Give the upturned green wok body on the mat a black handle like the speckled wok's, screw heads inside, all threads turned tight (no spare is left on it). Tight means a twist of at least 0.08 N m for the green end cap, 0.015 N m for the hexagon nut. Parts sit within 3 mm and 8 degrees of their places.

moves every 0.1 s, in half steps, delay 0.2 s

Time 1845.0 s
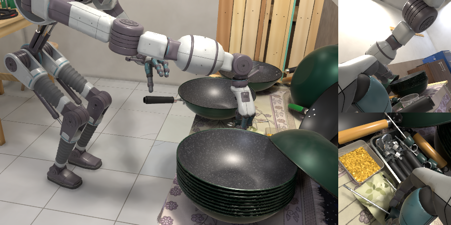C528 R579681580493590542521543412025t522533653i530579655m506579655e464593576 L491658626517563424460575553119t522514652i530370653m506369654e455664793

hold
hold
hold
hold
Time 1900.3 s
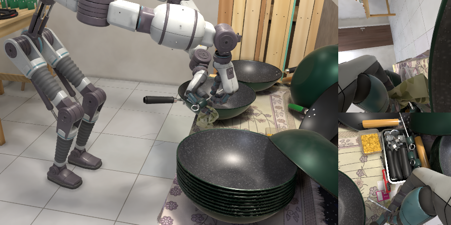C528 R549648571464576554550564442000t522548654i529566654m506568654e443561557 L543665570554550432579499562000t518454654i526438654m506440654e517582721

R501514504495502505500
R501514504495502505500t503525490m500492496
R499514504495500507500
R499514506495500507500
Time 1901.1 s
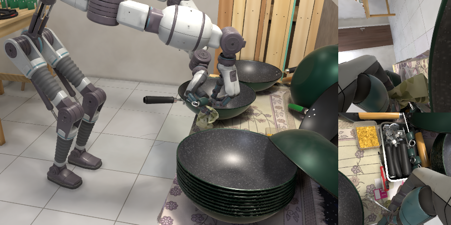C528 R550652573458576549545565438000t523547654i529567654m505566653e449563563 L543665570554550432579499562000t518454654i526438654m506440654e517582721

hold
hold
R503504493498502502500
R506506489497504505500
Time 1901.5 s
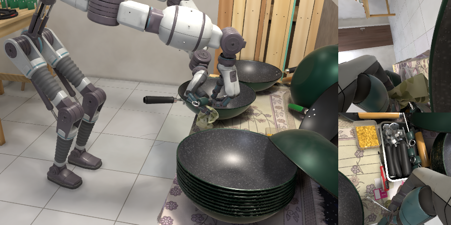C528 R550652573458576549545565438000t523548654i529567654m506567653e449563563 L543665570554550432579499562000t518454654i526438654m506440654e517582721

R508508488
R510508488496504503500
R509506486496504503500t501524490i500484493m500495498
R510506488496502503500
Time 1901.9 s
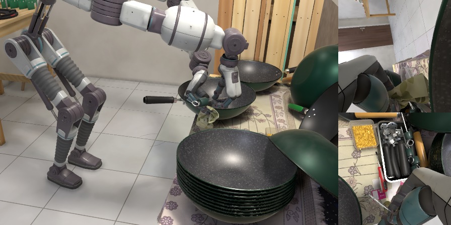C528 R552653570457576549542565436000t523548653i529568655m506566653e453564568 L543665570554550432578499562000t518454654i526438654m506440654e517582721

R507504493498502502500
hold
hold
hold
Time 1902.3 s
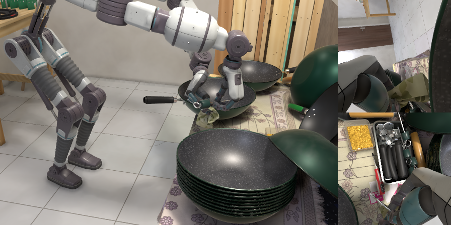C528 R554654569456576549539565435000t523548653i531568655m506566654e456564572 L543665570554550432578500562000t518454654i526438654m506440654e517582721

hold
R498500498
R493500497
R493500493t500523491i498483493
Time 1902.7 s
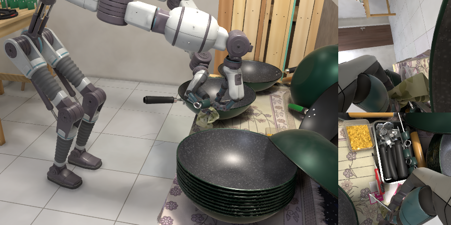C528 R553654568456576549539565434000t523549653i531568655m506566654e456564572 L543665570554550432578500562000t518454654i526438654m506440654e517582721

R493500493
R491500496
R502500502 L500500500
R504502501
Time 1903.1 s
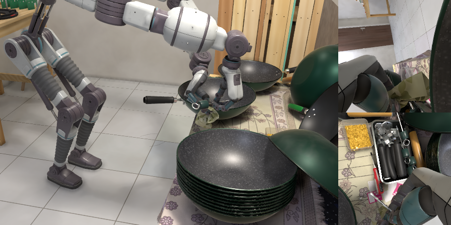C528 R552653568457576549539564434000t522549653i529568655m506567654e454564569 L543665570554550432578500562000t518454654i526438654m506440654e517582721

L502500502
hold
hold
hold
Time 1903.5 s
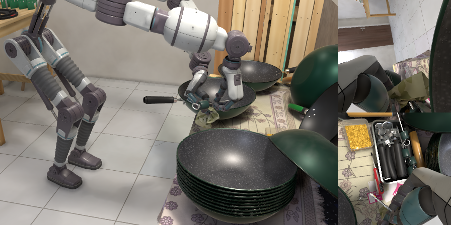C528 R553654568457576549539565435000t522549653i529568655m506567654e455564570 L543665570554550432578500562000t518454654i526438654m506440654e517582721

hold
hold
hold
hold
Rt500523491
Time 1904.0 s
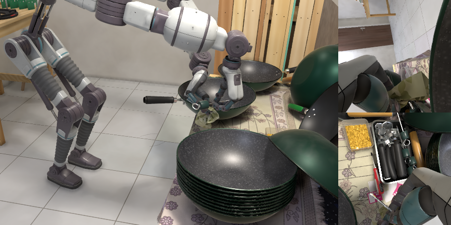C528 R553654568457576549539565434000t522549653i529568655m506567654e455564570 L543665570554550432578500562000t518454654i526438654m506440654e517582721

hold
hold
hold
R496502499t500527489i500480491m501494497
R491502498t501532485i500476489m501492496
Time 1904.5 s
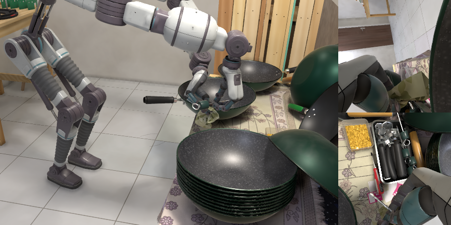C528 R553654568457576549539565434000t522549653i529568655m506567654e455564570 L543665570554550432578500562000t518454654i526438654m506440654e517582721

Rt501533485i500475489m501491496
hold
hold
hold
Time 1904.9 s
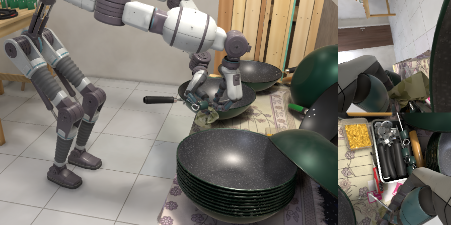C528 R552654568457576549539565435000t522549653i530567655m506567654e454564569 L542665570554550432578499562000t518454654i526438654m506440654e517582721

R495504497
R491504494
hold
hold
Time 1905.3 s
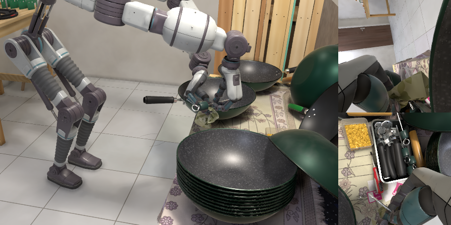C528 R551654567457576549539565434000t522549653i530567655m506567654e453564568 L542665570554550432579499562000t518454654i526438654m506439654e517582721

hold
R495504497
R491504496
hold
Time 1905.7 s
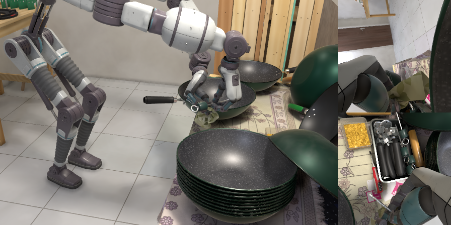C528 R551654567457576549539565435000t522549653i530567655m506567654e453564568 L542665570554550432579499562000t518454654i526438654m506439654e517582721

hold
hold
R493504497
R491504494
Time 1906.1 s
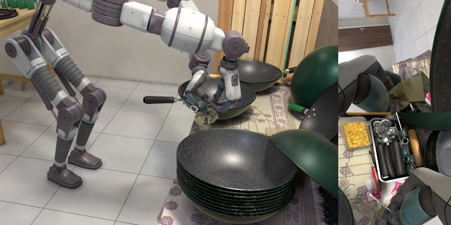C528 R550654567457576549539565435000t522549653i530567655m507567654e452564567 L542665570554550432579499562000t518454654i526438654m506439654e517582721

R491504494
hold
hold
hold
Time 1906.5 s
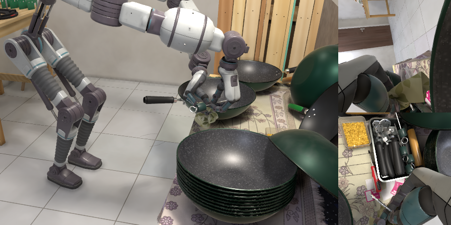C528 R549654566457576549539564435000t522549653i530567655m507567654e451564566 L542665570554550432579499562000t517454654i526438654m506438655e517582721

R491504496
R489506494
hold
hold
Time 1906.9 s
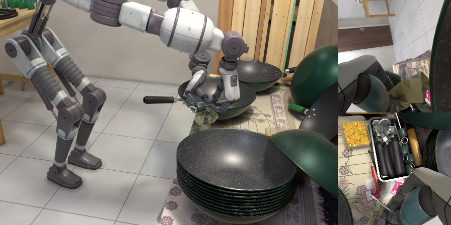C528 R549654565457576549539564434000t521549653i530567655m507568654e451564565 L542665570554550432579499562000t518454654i526438654m506438655e517582721

R498500500
Rt503533485i498476488
hold
hold
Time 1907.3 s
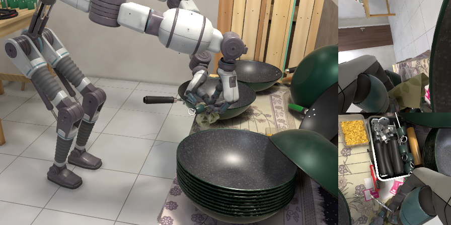C528 R548654565457576549539564434000t521549653i531567655m507568655e450564565 L543665570554550432578499562000t518454654i526438654m506438655e517582721

hold
hold
hold
hold
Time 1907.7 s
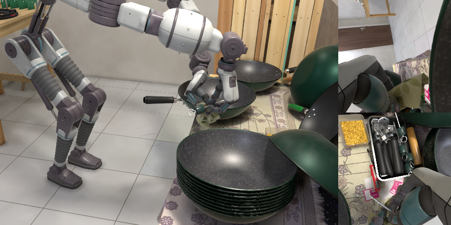C528 R548654565457576549539565434000t521549653i531566655m507568655e450564565 L543665570554550432578499562000t518454654i526438654m506438655e517582721

hold
Rt504535484i497475488 Lt508463483i502524489m501512493
Rm500489495 Lt508461482i502526488m501513493
Ri497475487 Lt508460482
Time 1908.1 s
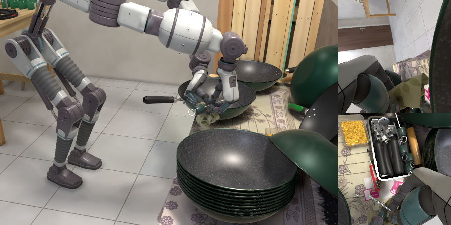C528 R548654565457576549539565434000t521549653i531566655m507568655e450564565 L543665570554550432578499562000t518453654i527438654m506439655e517582721

hold
Rt505536483i498476488m501487493 Lt508462482
hold
hold
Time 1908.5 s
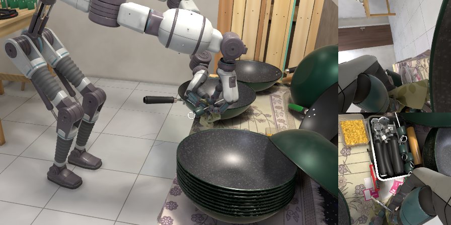C528 R548655565457576549539564434000t520550653i530566654m506568655e450564564 L543664570554550432578500562000t518452653i531440654m504440654e517582721

hold
R496500499
R493502495
R493500495
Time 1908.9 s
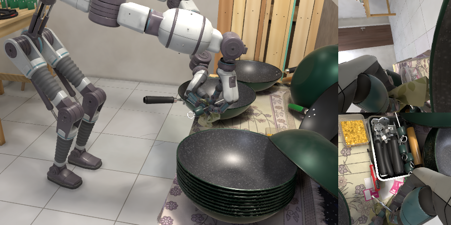C528 R548655565457576549539564435000t520549653i528566654m507567654e450564564 L543665570554550432578500562000t518451653i531440654m504440654e517582721

R498500498
hold
hold
hold
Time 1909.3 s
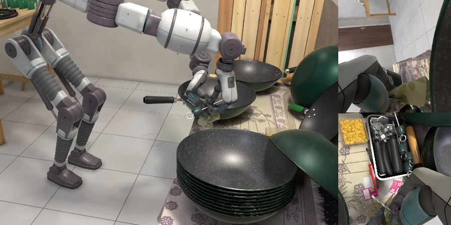C528 R547655565457576549539564435000t520549653i528566654m507567654e449564563 L543665570554550432578500562000t518451653i531440654m504440654e517582721

hold
hold
hold
hold
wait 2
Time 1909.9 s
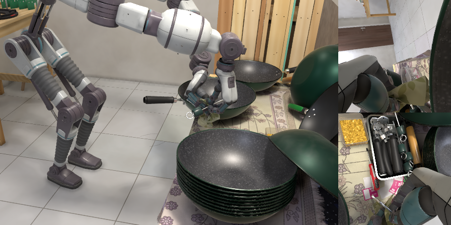C528 R547655565457576549539564435000t520549653i528566654m507567654e449564563 L543665570554550432578500562000t518451653i531440654m504440654e517582721

R501498496 L484478524
R505496493t505531486i501479491m500490495 L473456548500498500500t507467486i498521490m503510495
R507500495t505528488i501482492m500491495 L479438559500496502500t507471488i498518492m503508496
R508510498498500498500t505525490i502483493m500492496 L489432557499494504500t506474490i498517493m502508496
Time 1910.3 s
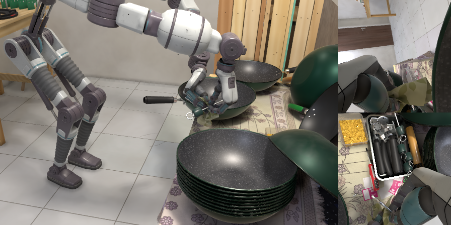C528 R547655564457576549539565435000t520549653i527567654m507567654e449564564 L540660575555550433578500563000t518451653i530440654m504440654e519579728

R504522507495502493500t505523492i503484494m500493497 L500432553499492504500t506476491i499516493m501508496
R500528518491506485500t504520492i499486494m500494497 L507438554499490504500t505477492i499515494
R496528523490508482500t504514495i499490496m500496498 L518442558497488507500t505478492i498513494m501507496
R495524525490508482500 L527452562498484511500
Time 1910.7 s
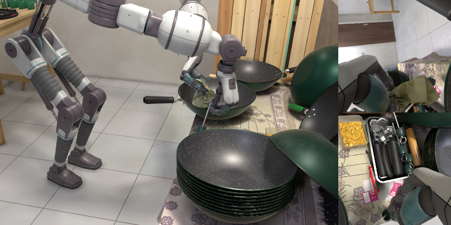C528 R549660566463581546542558430000t519555651i529564654m506565653e448565562 L540644589558551436573503568000t519452653i532440654m506439655e522568742

R497526525488506482500t505513495 L535458564498480511500t504479492i497513494
R498528521489506484500i499490496 L540462566498480511500t504480493i497513495
R499530516487504484500 L544466565498480509500m500507496
R498528513485502485500t504510497i499492497m500497499 L547470564496478511500
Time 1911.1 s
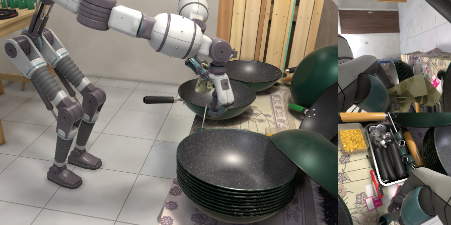C528 R549665571476588540545547424000t519555651i530564654m506565653e441565556 L548635604562555444562509578000t519451653i530438655m506438655e522562756

R498530513483502487500t503502499i500497499m500499500 L551480561496478511500t505481493
R498530513483502487500t502497500i501500500m500501501 L557486560498478511500
R498532513483502487500i501500500 L561490559498476511500m501507497
R498530511483500487500t502498500 L565492558496476511500
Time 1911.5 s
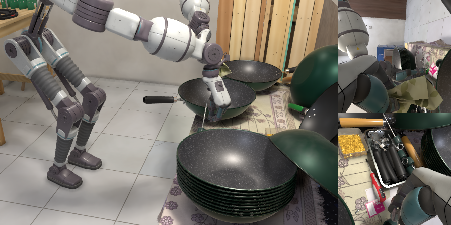C528 R549671573485594530548534419000t519553652i530565654m506565654e440565554 L558632616565559452549515586000t518451653i529438655m505439655e520560768

R498530511483500487500 L563494559496476511500
R496530509481500485500 L558492554498478511500
R494530509481498485500 L535494534499486506500
R494528509484498489500 L512498510
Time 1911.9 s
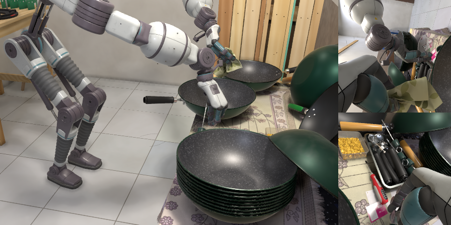C528 R548679575496599516551516415000t519551651i531565654m506566654e439567555 L573630630568564464530521593000t518451653i529438655m505439655e517559776

R495518505491500494500t502501500
R498508502
hold
hold
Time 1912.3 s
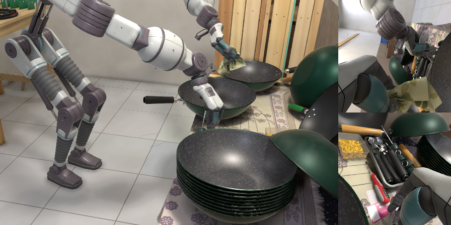C528 R548682576500600510551508415000t520551652i531565654m506566654e440569555 L573630630568564464530521593000t518451653i529438655m505439655e517559777

hold
Ri500499500
hold
hold
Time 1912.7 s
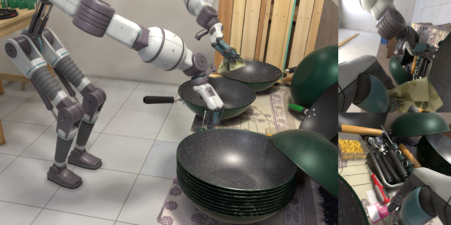C528 R548682576500600510551509415000t520551652i531565655m506566654e440569555 L573630630568564464530521593000t518451653i529438655m505439655e517559777

Rt502501500
hold
Rt502502501i499498499
hold
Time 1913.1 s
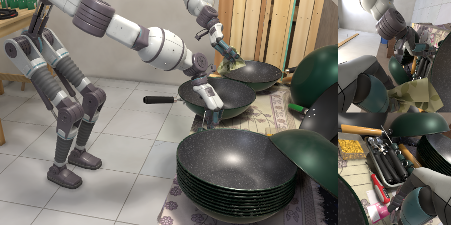C528 R548682576500600510551509415000t520551652i531565655m506566654e440569555 L573630630568564464530521593000t518451653i529438655m505439655e517559777

Rt502502500
hold
Rm500499499
hold
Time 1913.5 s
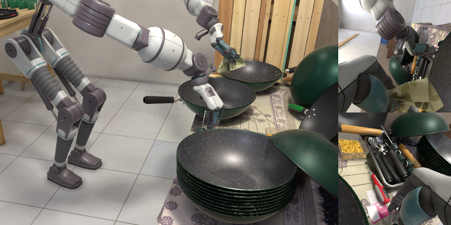C528 R548682576500600510551509415000t520552652i530565655m506566654e440569555 L573630630568564464530521593000t518451653i529438655m505439655e517559777

R499498496500498498500t501501500i500499500
R497492484504492491500t501493501i501507501m500507501
R495484473507486486500t501478502i500514501m500514501
R493478467509482482500t501471501i501526501m500527501
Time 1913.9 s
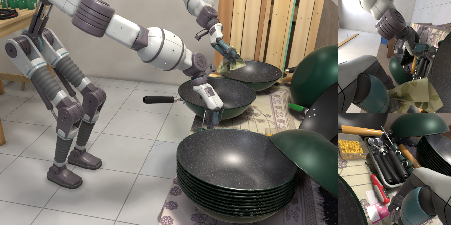C528 R548681574502599511554508416000t520551653i530566655m506566654e438569553 L574630630568564464530521593000t518451653i529438655m505439655e517559777

R492480469511482482500t501475500i499525499m500522500
R486486472511482482500m500517500 L500500502
R479490478511482482500
R474494481511482482500
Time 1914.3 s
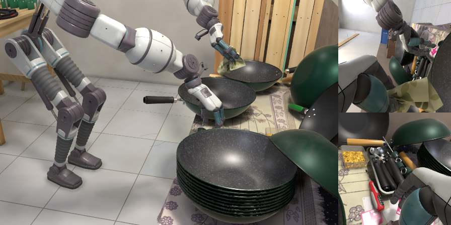C528 R546677568513598518565505424051t521522654i530594655m506593655e426567544 L573630630568564464530521593000t518451653i529438655m505439655e517559777

R470498484511482482500
R468498484511482482500e438504467
R470498484511482482500
R471502489511480482500
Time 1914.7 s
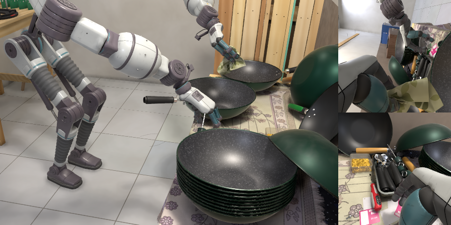C528 R540675565523594527575501434056t521520653i529596654m506596655e412568536 L573630630568564464530521593000t518451653i529438655m505439655e517559777

R474506493511482482500
R482512504511482482500e449544492
R488520513511482482500e453560501
R491526518509482482500e456566507
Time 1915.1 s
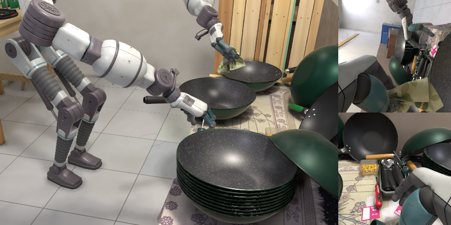C528 R535676564531588537583494445056t521520653i529596654m506596655e401573533 L573630630568564464530521593000t518451653i529438655m505439655e517559777

R493528518509482482500e464568511
R494528520511482482500e468568515
R493524518511484482500
R496516511506490489500
